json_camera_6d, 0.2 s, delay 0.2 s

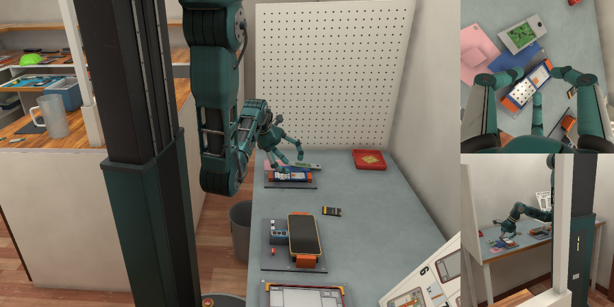R 197 29 1142, 63 72 31, 29 15 -94, 54, tips 0 -35 153, 30 17 152, -31 18 152. Base. Camera 629, -4 -88 -47
{"arm": {"position": [0.197, 0.029, 1.142], "rotation": [0.722, -0.682, 0.115, 0.293, 0.151, -0.944], "gripper": 0.054, "thumb": [0.000, -0.035, 0.153], "index": [0.030, 0.017, 0.152], "middle": [-0.031, 0.018, 0.152]}, "base": [0.000, 0.000, 0.000]}

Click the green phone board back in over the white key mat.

{"arm": {"position": [0.263, 0.006, 1.193], "rotation": [0.714, -0.690, 0.118, 0.298, 0.147, -0.943], "gripper": 0.055, "thumb": [0.000, -0.036, 0.153], "index": [0.030, 0.017, 0.152], "middle": [-0.031, 0.018, 0.152]}, "base": [0.000, 0.000, 0.000]}
